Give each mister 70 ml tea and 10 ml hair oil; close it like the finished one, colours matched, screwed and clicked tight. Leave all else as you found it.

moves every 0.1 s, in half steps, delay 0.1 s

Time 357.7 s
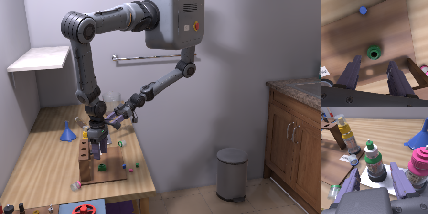C517 R420646666431537438433500574060e530590741 L424650578500600500469500405051e424511545

L500518500
L500540500
L500552500
L500556500
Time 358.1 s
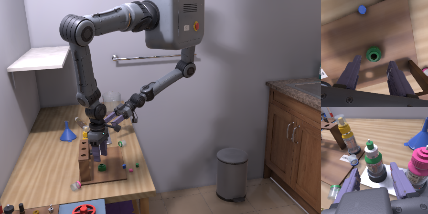C517 R420646666431538438433500574060e530590741 L424656578500600500469500405051e419517549

L502552499
L503540501
L500522500
hold
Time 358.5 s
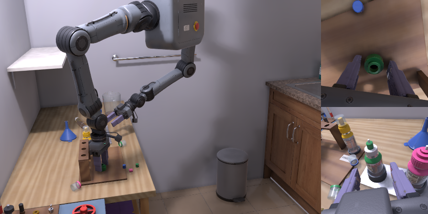C517 R420646666431538438433500574060e530590741 L425666578500600500469500405051e415525554

hold
L500500500500500500460
L500500500500500500460
L500500500500500500460
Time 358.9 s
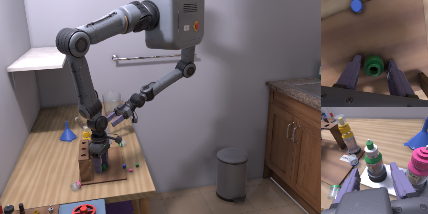C517 R420646666431537438433500574060e530590741 L425667578500600500469500405051e415525554

L500500500500500500460
L500500500500500500465
hold
hold
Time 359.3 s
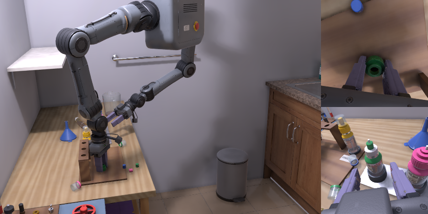C517 R420646666431537438433500574060e530590741 L425667578500600500469500405034e415525554

hold
hold
hold
hold
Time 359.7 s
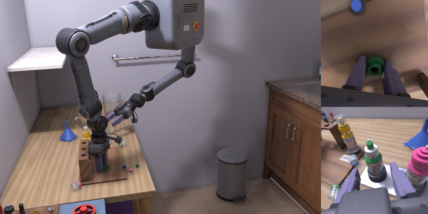C517 R420646666431537438433500574060e530590741 L425667578500600500469500405034e415525554

hold
hold
hold
hold
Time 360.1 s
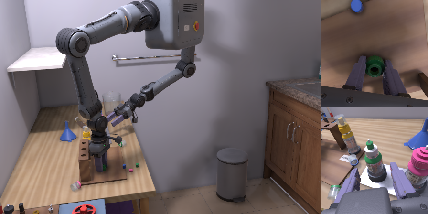C517 R420646666431537438433500574060e530590741 L425667578500600500469500405034e415525554

hold
hold
hold
hold
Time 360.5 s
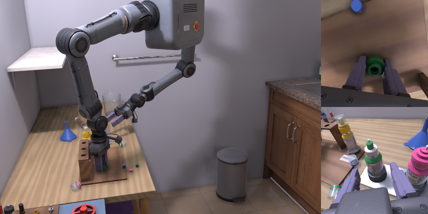C517 R420646666431537438433500574060e530590741 L425667578500600500469500405034e415525554

hold
hold
hold
hold
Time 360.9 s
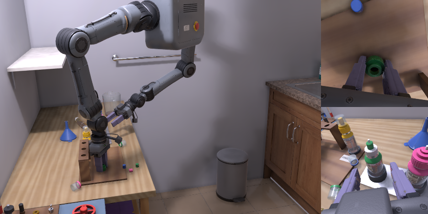C517 R420646666431537438433500574060e530590741 L425667578500600500469500405034e415525554

hold
hold
hold
hold
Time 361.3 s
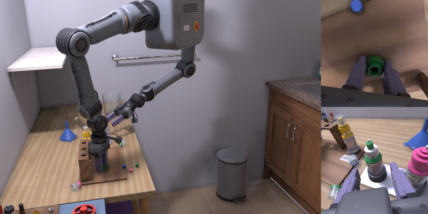C517 R420646666431537438433500574060e530590741 L425667578500600500469500405034e415525554

hold
hold
hold
hold
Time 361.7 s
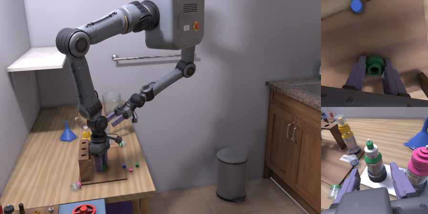C517 R420646666431537438433500574060e530590741 L425667578500600500469500405034e415525554

hold
hold
hold
hold
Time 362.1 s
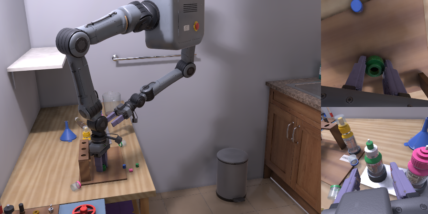C517 R420646666431537438433500574060e530590741 L425667578500600500469500405034e415525554

hold
hold
hold
hold
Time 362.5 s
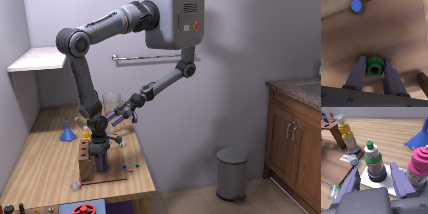C517 R420646666431537438433500574060e530590741 L425667578500600500469500405034e415525554

hold
hold
hold
hold
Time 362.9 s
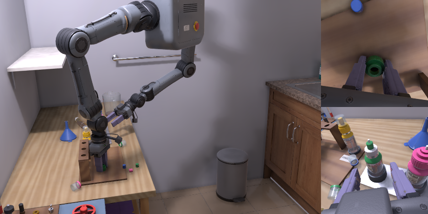C517 R420646666431537438433500574060e530590741 L425667578500600500469500405034e415525554

hold
hold
L500478500
L499454503
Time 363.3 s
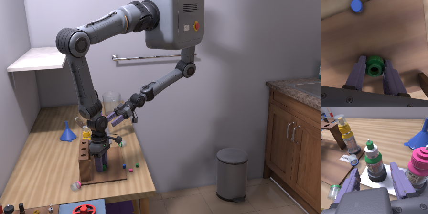C517 R420646666431537438433500574060e530590741 L425666578500600500469500405034e416523553

L496440518500504500500
L493440541500510500500
L488450569500516500500
L486460589500522500500
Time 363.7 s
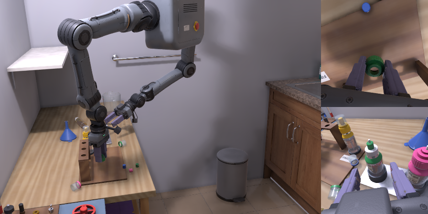C517 R420646666431537438433500574060e530590741 L424653584500600500464500407034e419516549

L485466596500524500500
L485466596500524500500
L484466594500524500500
L484466594500524500500
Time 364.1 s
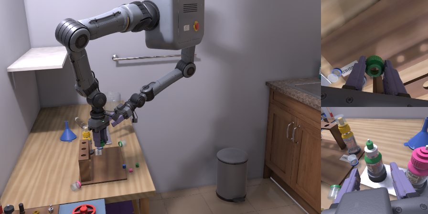C517 R420646666431537438433500574060e530590741 L421646602500600500450500413034e415519552

L485466596500524500500
L484468597500524500500
L483468595499522498500
L484466594499522498500
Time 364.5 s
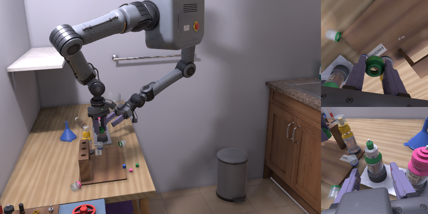C517 R420646666431537438433500574060e530590741 L417638626500600500433500426034e403526567

L484466594500524500500
L484468594500524500500
L484468594500522500500e456506589
L488470588500522500500e464502587
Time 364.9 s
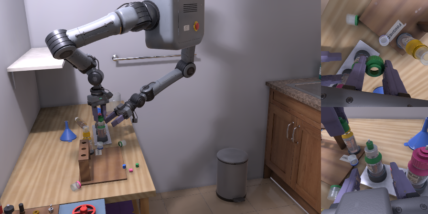C517 R420646666431537438433500574060e530590741 L414631644500600500422500437034e395529580

L491492560500516500500e479504560
L495512532500508500500
L499514510
hold
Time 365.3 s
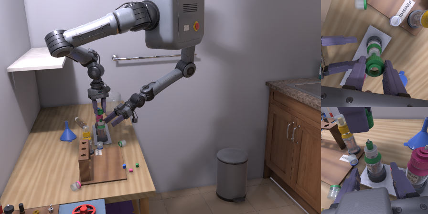C517 R420646666431537438433500574060e530590741 L412629659500600500415500447034e390531595

hold
L500500500
hold
hold
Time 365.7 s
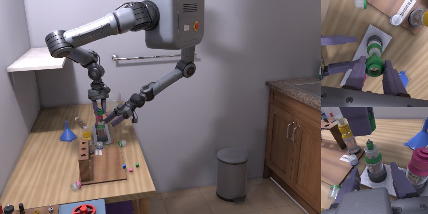C517 R420646666431537438433500574060e530590741 L412630659500600500415500447034e390531595

hold
hold
hold
hold
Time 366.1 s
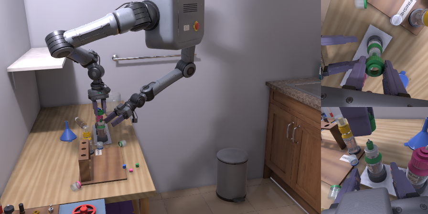C517 R420646666431537438433500574060e530590741 L412630659500600500415500447034e390531595

hold
hold
R486514487 L500506500500480500500
R472530475 L498512501500458500500
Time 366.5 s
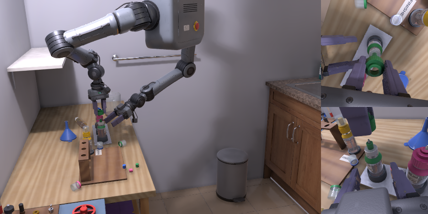C517 R420647666431538438433500574060e528590740 L412630659500600500416500445034e390531595

R462530466 L496516498500444500500
R462526466 L499522498500438500500
R464522470 L500530500500442500500
R471516473 L500534500500452500500
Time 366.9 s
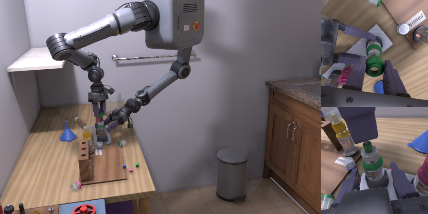C517 R413653660431537438433500574060e520590733 L411633658500600500442500418034e391534594

R482508485 L500532500500466500500
L501526502500476500500e502510503
L501522502e500506504
R501500502500500500460 L500518500
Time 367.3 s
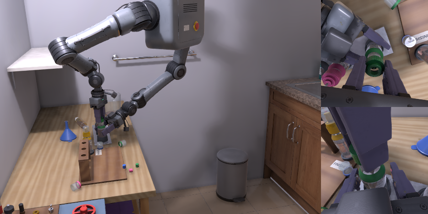C517 R409655656431537438433500574060e515589728 L411641659500600500469500405034e393538595

R500500500500500500460 L500512500
R500500500500500500460
R502500499500500500460
R501500502500500500460
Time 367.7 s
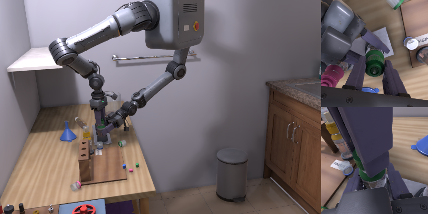C517 R409655656431537438433500574041e515589728 L411642659500600500469500405034e393539596

R501500502500500500490
R501500502500500500490 L499504498500504500500
R501500502500500500490 L500504500500522500500
L500504500500546500500
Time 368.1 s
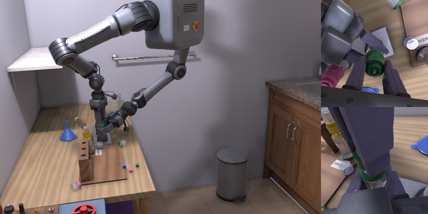C517 R409655656431538438433500574040e515589729 L411642659500600500468500405034e393539596

L500504500500570500500
L500504500502586499500e492486507
L500506500502598499500
L500506500501604502500
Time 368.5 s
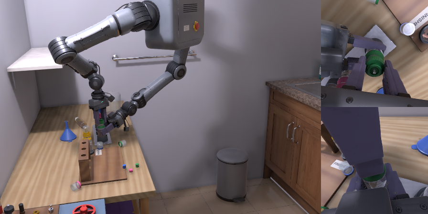C517 R409655656431538438433500574040e515590729 L411642659501600500422500438034e391536597

R501500502 L500506500501606502500e493486511
L500506500500606500500
L500504500500606500500
L502506499502608499500e494486513
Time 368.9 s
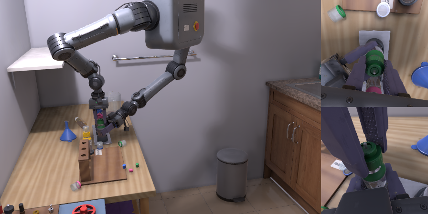C517 R409655656431538438433500574040e515589729 L411642659500600499401500512034e390533600

L502506499502608499500
L503506501500606500500
L503506501500606500500e491484517
L502506499502608499500
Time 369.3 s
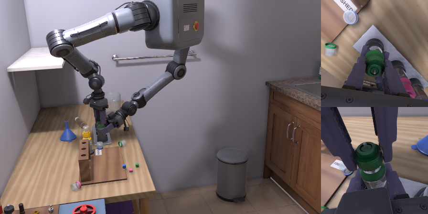C517 R409655656431537438433500574040e515589729 L411642659500600499440500580034e388529603

L502506499502608499500
L502506499500608500500e494484517
L502506499500606500500e498494508
L502506499502606499500
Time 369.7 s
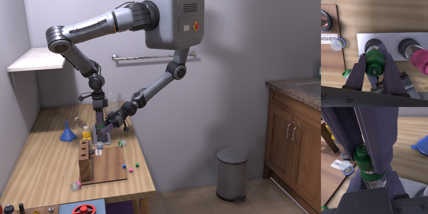C517 R409655656431538438433500574040e515589728 L411642659500600500516500599034e387526606

L502506499502606499500e502504495
L502506499500608500500
L502506499500608500500e502508496
L502506499500606500500
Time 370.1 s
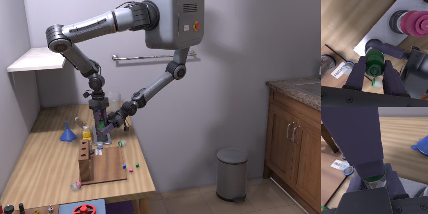C517 R409655656431537438433500574040e515589729 L411643659500600500582500557034e387527606

L501506497502606499500e500498500
L501506497500608500500e502504495
L501506497500608500500
L501506497500606500500e501504497
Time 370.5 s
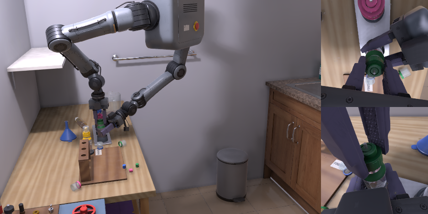C517 R409655656431537438433500574040e515589728 L411643659500600500598500480034e387526606

L501506497500606500500
L501506497500606500500
L501506497500602500500
L501506497500594500500
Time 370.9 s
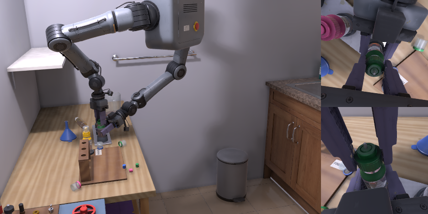C517 R409655656431538438433500574040e515590729 L411643659500600500562500422034e386525607

L501506497500578500500
L499506498500560500500
L499504498500534500500
L499504498500512500500
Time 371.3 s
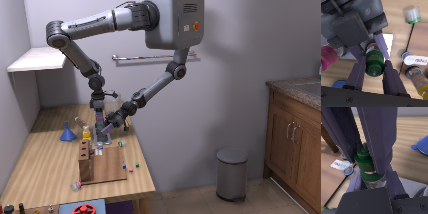C517 R409655656431538438433500574040e515589729 L411643659500600500509500400034e385522610

hold
hold
hold
L502504499500500500511
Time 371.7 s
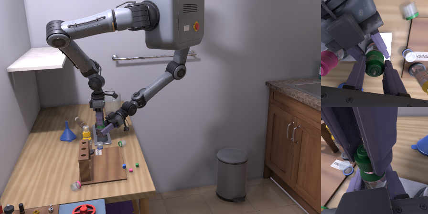C517 R409655656431538438433500574040e515589729 L411643659500600500504500400034e385522610

hold
hold
hold
hold
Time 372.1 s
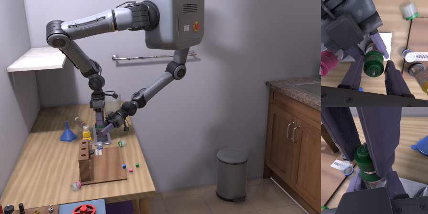C517 R409655656431537438433500574040e515590729 L411643658500600500504500400045e385522610

L498498501500486500500
L500496500500464500500
L500496500500440500500
L500498500500422500500
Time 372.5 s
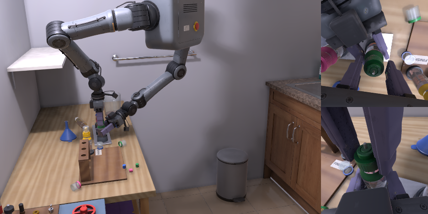C517 R409655656431537438433500574040e515590729 L411643659500600500523500403045e386524608

L500500500500406500500
L502500499500396500500
L500500500498390501500
L500500500498388501500e506516485
